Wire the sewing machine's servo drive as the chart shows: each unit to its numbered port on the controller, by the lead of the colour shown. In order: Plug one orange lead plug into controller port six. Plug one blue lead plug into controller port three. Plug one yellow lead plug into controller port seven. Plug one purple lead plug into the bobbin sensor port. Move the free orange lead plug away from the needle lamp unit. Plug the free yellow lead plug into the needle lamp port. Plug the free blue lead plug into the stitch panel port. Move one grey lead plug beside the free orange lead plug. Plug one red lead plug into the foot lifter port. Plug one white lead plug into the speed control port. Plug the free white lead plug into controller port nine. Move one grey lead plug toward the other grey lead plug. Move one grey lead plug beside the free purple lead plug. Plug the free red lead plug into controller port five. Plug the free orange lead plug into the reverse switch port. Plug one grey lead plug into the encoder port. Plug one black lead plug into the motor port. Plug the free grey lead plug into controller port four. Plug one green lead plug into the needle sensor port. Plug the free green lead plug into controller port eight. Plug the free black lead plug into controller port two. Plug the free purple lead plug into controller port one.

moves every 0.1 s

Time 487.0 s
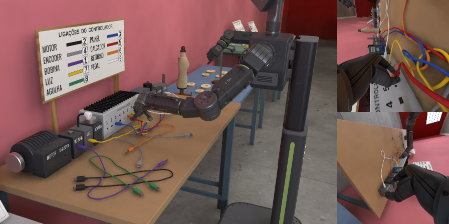C519 R561605792445582518469500405014t512521604i513558605m506536562r492534555l482533550e662568790 L457647655438573530458502409003t514473605i514452606m506462553r491464547l481465543e537607588

L486502503498504496500t500486495i502513495
L492501501t500484494i502516494
Lt500486495i502513495
Lt500489496i502511496
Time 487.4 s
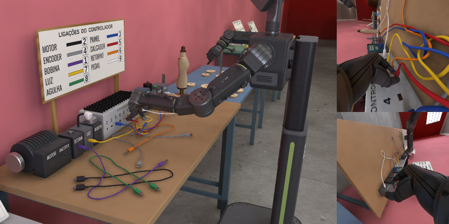C519 R561605792445582518469500405014t512521604i513558605m506536562r492534555l482533550e662568790 L453648656442576531455502411002t513472604i513452606m506462553r491464547l481465543e533606594

Li502512496
hold
L501499500
hold
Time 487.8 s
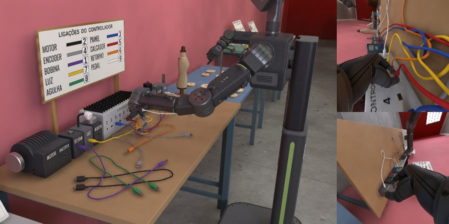C519 R561605792445582518469500405014t512521604i513558605m506536562r492534555l482533550e662568790 L453648656442576531455502411003t512472604i513452606m506462553r491464547l481465543e533606594

hold
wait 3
L500500498
hold
L499500498
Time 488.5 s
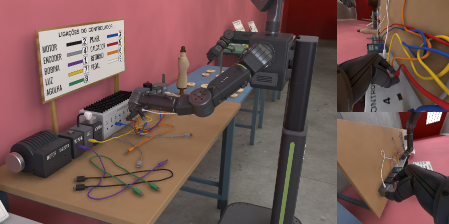C519 R561605792445582518469500405014t512521604i513558605m506536562r492534555l482533550e662568790 L453648656442576530455502411003t512472604i513452606m506462553r491464547l481465543e533606594

L498500500
L497500501
L496500501
hold
